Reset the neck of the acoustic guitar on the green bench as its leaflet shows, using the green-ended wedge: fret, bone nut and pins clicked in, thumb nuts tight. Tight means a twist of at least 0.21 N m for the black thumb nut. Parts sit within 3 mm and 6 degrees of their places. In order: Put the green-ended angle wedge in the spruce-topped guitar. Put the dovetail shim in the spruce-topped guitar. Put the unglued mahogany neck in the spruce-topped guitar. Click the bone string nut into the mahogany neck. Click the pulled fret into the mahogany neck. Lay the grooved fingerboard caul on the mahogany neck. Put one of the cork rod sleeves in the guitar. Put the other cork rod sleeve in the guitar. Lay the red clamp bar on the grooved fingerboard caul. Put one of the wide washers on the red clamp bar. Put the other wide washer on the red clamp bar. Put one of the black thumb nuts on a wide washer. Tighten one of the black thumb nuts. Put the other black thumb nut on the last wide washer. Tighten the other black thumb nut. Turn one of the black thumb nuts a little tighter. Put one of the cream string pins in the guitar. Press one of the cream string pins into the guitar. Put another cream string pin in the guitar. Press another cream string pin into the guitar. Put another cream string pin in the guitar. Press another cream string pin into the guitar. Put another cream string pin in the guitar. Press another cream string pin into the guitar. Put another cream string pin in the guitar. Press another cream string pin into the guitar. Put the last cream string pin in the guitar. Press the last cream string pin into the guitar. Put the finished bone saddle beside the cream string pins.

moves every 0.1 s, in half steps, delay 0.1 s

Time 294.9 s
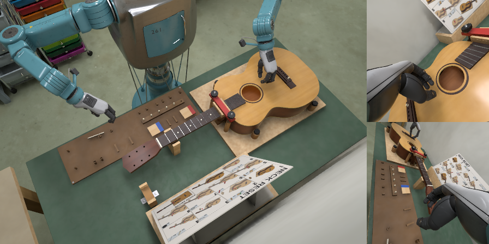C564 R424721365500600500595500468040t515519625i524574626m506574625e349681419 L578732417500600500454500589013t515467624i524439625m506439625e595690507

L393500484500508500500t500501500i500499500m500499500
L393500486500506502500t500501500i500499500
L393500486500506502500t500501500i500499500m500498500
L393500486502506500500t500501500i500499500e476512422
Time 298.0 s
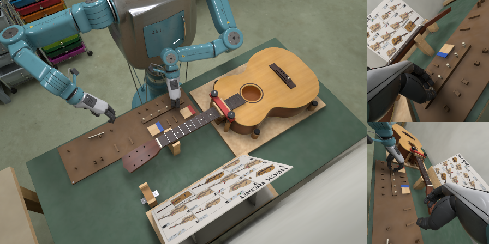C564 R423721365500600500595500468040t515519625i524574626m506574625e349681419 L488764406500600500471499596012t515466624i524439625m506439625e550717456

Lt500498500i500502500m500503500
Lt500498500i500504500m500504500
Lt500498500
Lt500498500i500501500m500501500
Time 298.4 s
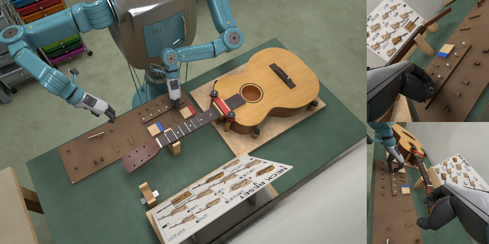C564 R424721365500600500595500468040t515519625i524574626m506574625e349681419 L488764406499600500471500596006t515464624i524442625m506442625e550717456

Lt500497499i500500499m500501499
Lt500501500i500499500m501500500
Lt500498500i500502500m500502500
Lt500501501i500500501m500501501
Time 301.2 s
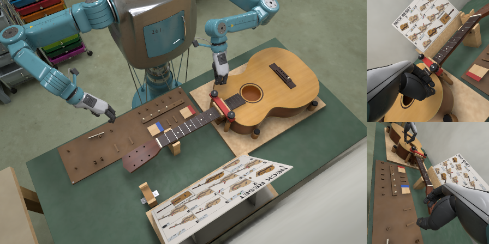C564 R424721365500600500595500468040t515519625i524574626m506574625e349681419 L542732415499600500462500592000t515460624i524445626m507447626e588696485

L607496520502492498500
L609494520500494498500
L609494520500494500500
L609494520500492500500e515474575
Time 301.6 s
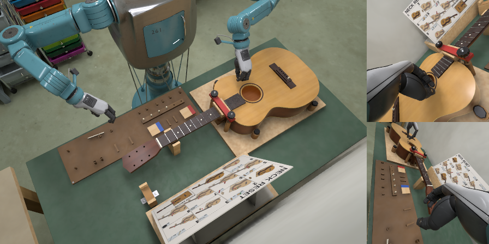C564 R424721365500600500595500468040t515519625i524574626m506574625e349681419 L565730420500600500457500590000t515460624i524445626m507447626e594692503

L607494520500492500500e509474567
L607494520500494500500e506478559
L609494520500494500500e502482550
L609494520500494500500
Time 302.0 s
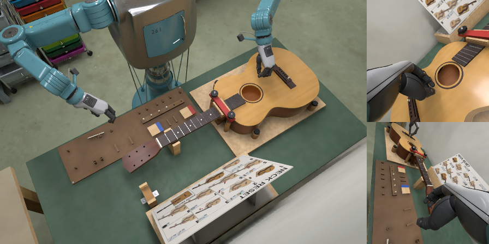C564 R423721365500600500595500468040t515519625i524574626m506574625e349681419 L588729424499600500453499588000t515460624i524445626m507447626e595687516

L607494520498492498500
L603496520498492498500
L597500517500494500500
L569514513500496500500
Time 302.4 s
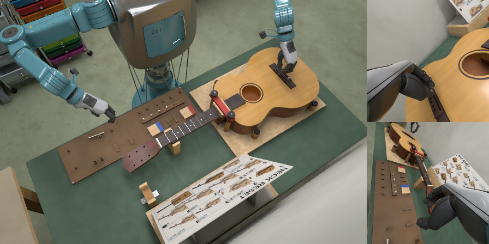C564 R424721365500600500595500468040t515519625i524574626m506574625e349681419 L610728427499600500449500586000t515460624i524445626m507447626e595685521

L538526507
L516520503
hold
hold
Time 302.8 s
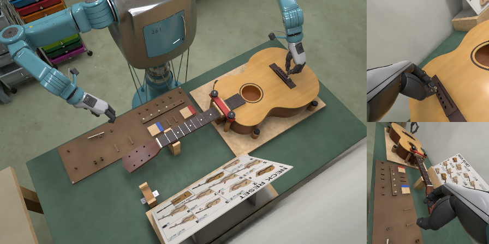C564 R424721365500600500595500468040t515519625i524574626m506574625e349681419 L615732428499600500448500585000t515460624i524445626m507447626e595686522

hold
Lt499497499i500503499m500502498
hold
hold
L500502500498500498500
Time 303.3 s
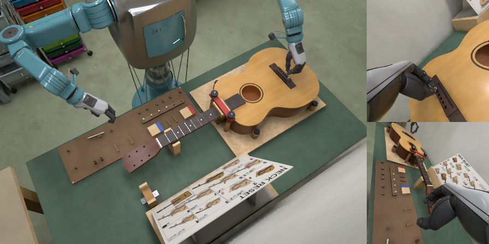C564 R424721365500600500595500468040t515519625i524574626m506574625e349681419 L615732428500600500448500585000t515460624i524446625m507447625e595686522

hold
L500502502496500498500
L500502500494500498500
L500502500494500496500
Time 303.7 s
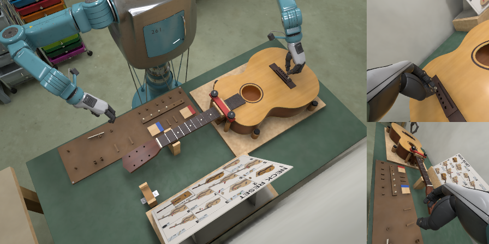C564 R424721365500600500595500468040t515519625i524574626m506574625e349681419 L615732428501600497448503585000t515460624i524446625m507447625e595686523

L500502500
L500502500496500498500
L500502500496500498500
L500506502496500498500
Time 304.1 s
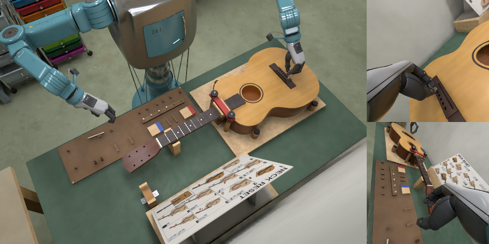C564 R424721365500600500595500468040t515519625i524574626m506574625e349681419 L615733428504600494448507585000t515460624i524446625m507447625e595686525

L500510502
L500510500498500498500
L502508500
L500508500
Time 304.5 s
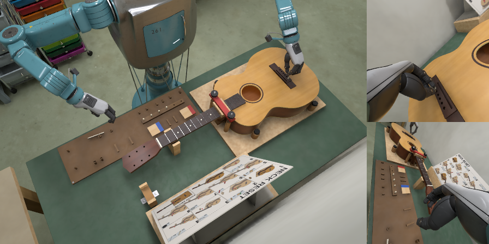C564 R424721365500600500595500468040t515519625i524574626m506574625e349681419 L615735428505600493448509585000t515460624i524446625m507447625e594687526

L500506500
hold
L500504500
hold
hold
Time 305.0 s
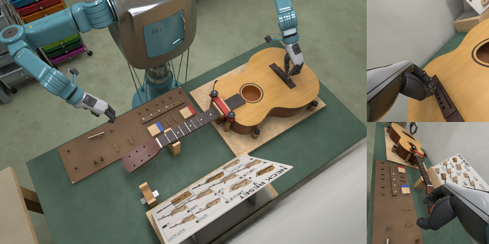C564 R423721365500600500595500468040t515519625i524574626m506574625e349681419 L615735428505600492448509585000t515460624i524446625m507447624e594687526

L500500500
L500496500
L500492500
L500488502
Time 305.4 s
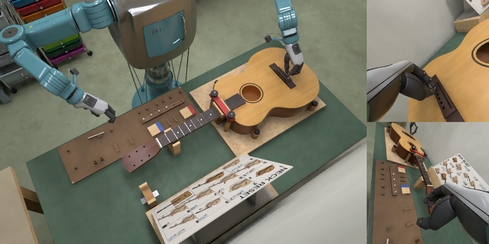C564 R424721365500600500595500468040t515519625i524574626m506574625e349681419 L615735428505600493448509585000t515460624i524446625m507447624e594687525

L500488504
L498490502
L498494500
L500496500
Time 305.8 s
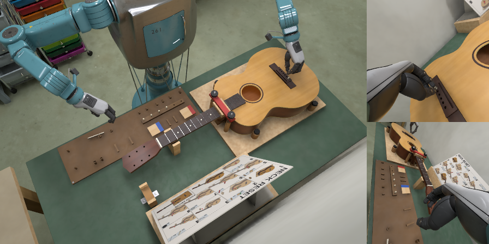C564 R424721365500600500595500468040t515519625i524574626m506574625e349681419 L615732429505600493448509585000t515460624i524446625m507447624e594686526

hold
L500500500
hold
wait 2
L500502500500500504500
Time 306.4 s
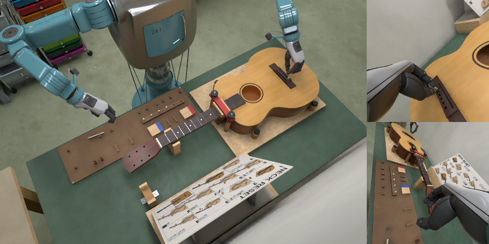C564 R424721365500600500595500468040t515519625i524574626m506574625e349681419 L615732429505600493448509585000t515460624i524446625m507447624e594686526

L502502498499500508500
L504504498499500510500
L504504498499500508500
L502508498500500506500
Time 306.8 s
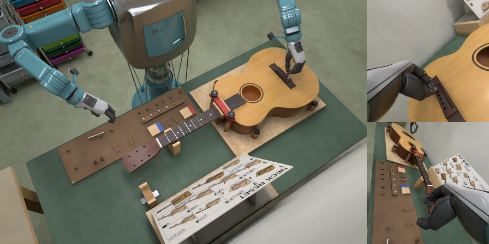C564 R424721365500600500595500468040t515519625i524574626m506574625e349681419 L615733428500600492448506585000t515460624i524446625m507447624e594686526

L502510498500500504500
L500510500
L500510500
L500508500
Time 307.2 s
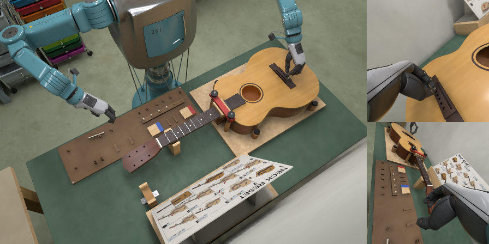C564 R424721365500600500595500468040t515519625i524574626m506574625e349681419 L615735428497600492448505585000t515460624i524446625m507447624e594687525

L500508500
hold
hold
hold
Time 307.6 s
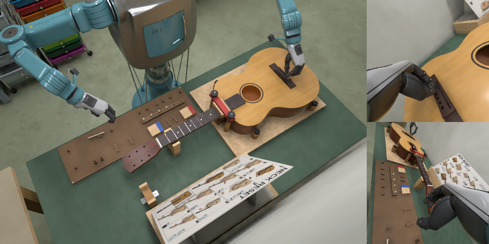C564 R424721365500600500595500468040t515519625i524574626m506574625e349681419 L615736428497600492448505585000t515460624i524446625m507447624e594687525

L500504500
L500510500
L500514500
L500514500t501497499m500501500
L500510500t501498500i499500500m500500501
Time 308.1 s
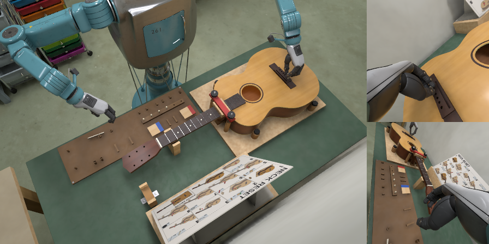C564 R423721365500600500595500468040t515519625i524574626m506574625e349681419 L615738428497600492448505585000t515460624i524446625m507447624e594688525

Lt500501500i500499500m500498501
Lt500503500i500497500m500496500
Lt500503500m500496500
L500502500
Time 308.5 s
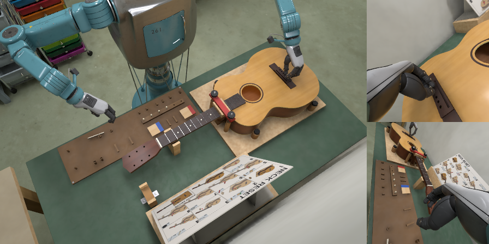C564 R423721365500600500595500468040t515519625i524574626m506574625e349681419 L615738428497600492448505585002t515462624i524444625m507445625e594688525

Li500499500m500497501
hold
hold
Lt500502500i500498500m499496501
L500496500
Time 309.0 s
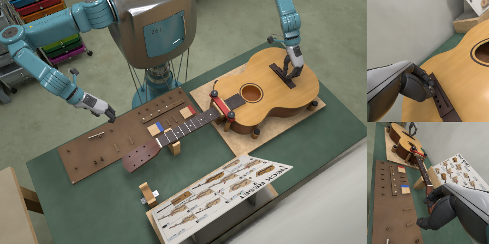C564 R424721365500600500595500468040t515519625i524574626m506574625e349681419 L615738428497600492448505585006t515463624i524443625m506443625e594688525

L500484500m500496501
L502474498
L505480490506500498500m501501499
L507490482510500497500e506494466
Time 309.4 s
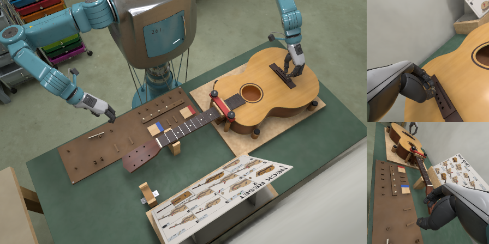C564 R423721365500600499595500468040t515519625i524574626m506574625e349681419 L616735428498600494448504585010t515465624i524441625m506439626e595687524

L507496480510500497500e504498468
L507496484508500499500m500501500
L503498492506500498500
L500500498
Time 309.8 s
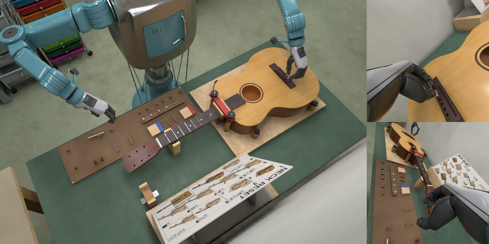C564 R424721365500600500595500468040t515519625i524574626m506574625e349681419 L617734425499600500448500585009t515465624i524441625m507441625e595687518

L500508500
L500514500
L500514500
L500516500
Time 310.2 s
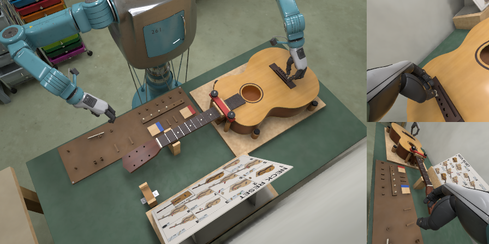C564 R423721365500600500595500468040t515519625i524574626m506574625e349681419 L617735425500600500448500585009t515465624i524441625m507441625e595688518

L500520500
L500522500
L502518500
Lt501499500
